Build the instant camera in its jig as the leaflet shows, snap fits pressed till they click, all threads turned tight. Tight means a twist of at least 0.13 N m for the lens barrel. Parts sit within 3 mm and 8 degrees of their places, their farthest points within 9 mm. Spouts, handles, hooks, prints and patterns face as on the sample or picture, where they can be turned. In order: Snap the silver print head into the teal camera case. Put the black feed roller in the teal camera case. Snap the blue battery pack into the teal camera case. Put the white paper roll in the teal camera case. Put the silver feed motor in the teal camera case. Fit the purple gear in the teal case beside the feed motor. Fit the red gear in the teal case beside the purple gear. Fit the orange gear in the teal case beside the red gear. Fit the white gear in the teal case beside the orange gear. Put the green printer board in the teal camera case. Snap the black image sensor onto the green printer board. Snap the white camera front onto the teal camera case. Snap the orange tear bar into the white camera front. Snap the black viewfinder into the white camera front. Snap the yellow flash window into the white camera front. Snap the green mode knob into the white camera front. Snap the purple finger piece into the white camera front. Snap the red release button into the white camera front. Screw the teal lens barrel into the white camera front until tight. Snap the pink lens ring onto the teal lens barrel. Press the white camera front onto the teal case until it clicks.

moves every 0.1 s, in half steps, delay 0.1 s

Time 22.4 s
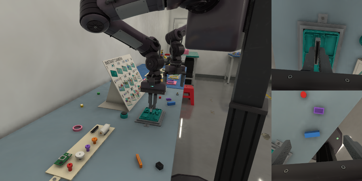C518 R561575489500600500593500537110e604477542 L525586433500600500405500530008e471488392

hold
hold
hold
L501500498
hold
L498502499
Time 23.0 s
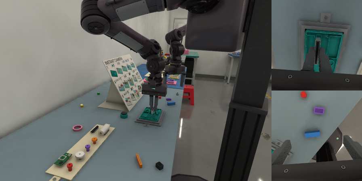C518 R561575489500600500593500537110e604477542 L526588433501600500405501530008e471488393

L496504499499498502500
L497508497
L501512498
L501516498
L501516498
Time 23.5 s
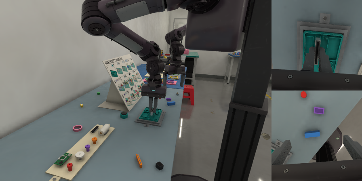C518 R561575489500600500593500537110e604477542 L526591433500600500404500529008e472490393

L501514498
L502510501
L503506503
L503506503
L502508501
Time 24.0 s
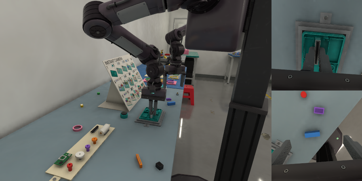C518 R561575489500600500593500537110e604477542 L526594434500600500404500529008e472491393

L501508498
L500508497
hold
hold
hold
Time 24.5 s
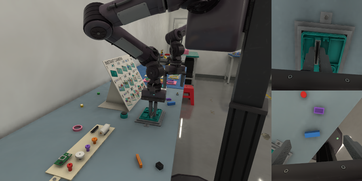C518 R561575489500600500593500537110e604477542 L526595434500600500404500529008e473492394

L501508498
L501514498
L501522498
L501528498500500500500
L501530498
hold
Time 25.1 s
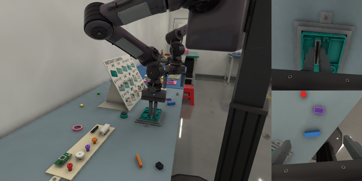C518 R562575489500600500593500537110e604477542 L526596434499600500405500530009e473493394

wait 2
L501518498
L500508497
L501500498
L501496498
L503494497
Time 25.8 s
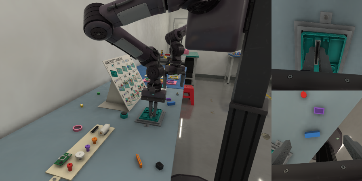C518 R561575489500600500593500537110e604477542 L526596434500600500404500530008e473493393

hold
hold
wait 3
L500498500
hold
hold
